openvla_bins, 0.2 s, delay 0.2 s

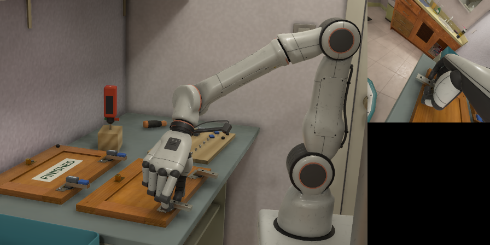R -31 220 1353, -9 96 26, -36 21 -91, 13, tips 24 42 155, 24 91 157, 9 62 105, -14 57 93, -30 55 84. Camera 1391, 3 -96 -26

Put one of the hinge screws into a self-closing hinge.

129 117 132 130 132 129 8 128 128 128 128 127 128 128 128 128 128 128 128 128 128 128
